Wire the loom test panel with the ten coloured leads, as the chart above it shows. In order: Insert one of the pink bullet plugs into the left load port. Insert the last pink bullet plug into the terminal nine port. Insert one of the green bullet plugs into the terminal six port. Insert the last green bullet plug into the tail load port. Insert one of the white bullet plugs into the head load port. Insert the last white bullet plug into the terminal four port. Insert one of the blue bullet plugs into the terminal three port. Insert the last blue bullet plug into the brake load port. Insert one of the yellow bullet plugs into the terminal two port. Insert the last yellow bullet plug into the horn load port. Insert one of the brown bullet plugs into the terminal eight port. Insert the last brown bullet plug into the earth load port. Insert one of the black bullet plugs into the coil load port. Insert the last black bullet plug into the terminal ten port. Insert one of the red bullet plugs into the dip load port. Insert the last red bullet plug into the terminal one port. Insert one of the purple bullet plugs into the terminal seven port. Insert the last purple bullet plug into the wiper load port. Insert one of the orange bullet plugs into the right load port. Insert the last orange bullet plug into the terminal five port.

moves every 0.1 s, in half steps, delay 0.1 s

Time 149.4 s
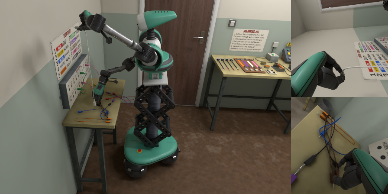C531 R420736613484598507473502404015t515526624i515569626m506544574r490540566l478539560e471697708 L420575536420546538478536409000t516463624i516443625m507455562r490457556l478458551e504605537

R500512504
Ri501500500
hold
R499514504
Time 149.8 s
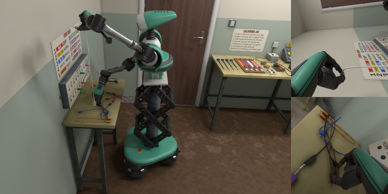C531 R420736613484598507473502404016t515526624i515570626m506544574r490540566l478539560e471697708 L420575536420546538478536409000t516463624i516443625m507455562r490457556l478458551e504605537

Ri500499500
Ri500499501
hold
Ri500499500
R500510506i500498500 L496504511
R500506504t500508499i501490498m500500499r500500499l501500499 L492512531501498503500
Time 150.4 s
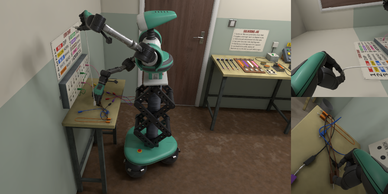C531 R420736613484598507473502404015t515526624i515569626m506544574r490540566l478539560e471697707 L420575536420546538478536409000t516463624i516443625m507455562r490457556l478458551e504605537

R500494504t501519495i503479494m500500497r500500497l501500497 L488522555502498505500
R500476504t503530489i506468487 L485528580501498509500
R499454519503494499500i504477490m500500497r500500497 L483532594501498509500
R501440548503488499500t499488503i498513504m500500502r500500502l500500502 L484532599503498510500
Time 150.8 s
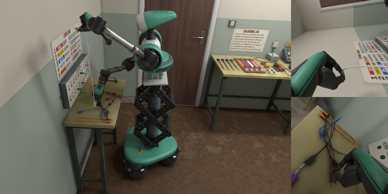C531 R420734614485598508473504404000t516541621i517551621m506544572r490540564l479539557e470697708 L417580547417543537478536409000t516463624i516443625m507455562r490457556l478458551e509614533

R503438572503482497500t499487504i497515505r500500502l500500502 L483534601503498510500
R503442582503480497500t499487503i496514504 L481534600502498511500
R501444592503478497500r500500501l500500501 L482534604502498511500
R503446604503474499500r500500501e495488541 L479538612502498511500e466564500
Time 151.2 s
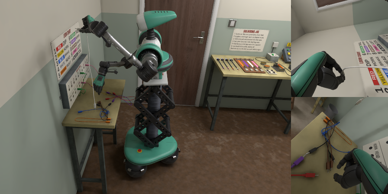C531 R421722627485599508484505401008t515531624i515564625m507544574r490540565l479539559e468694718 L413586568414536536477535409000t516463624i516443625m507455562r490457556l478458551e507631529

R507448612501472503500e510480587 L479540618504498512500e482536502
R510454619497470507500 L480542621504498512500e496508500
R511458624495468513500t500500501 L482542621502498511500
R514470625492468516500 L482546620501498509500
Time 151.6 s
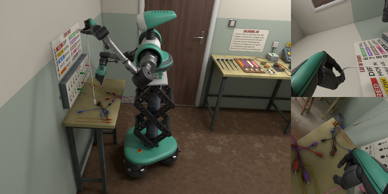C531 R421711650481598504504505400011t515528624i515565626m507544574r490540566l478539559e470690737 L408594593410528535476535409000t516463624i516443625m507455562r490457556l478458551e503639529

R511476628490470520500 L482550615500498506500
R511480628487472523500 L484558616496500505500
R507484629486476525500 L490566612490502498500
R503486627487484527500 L499574604484504492500
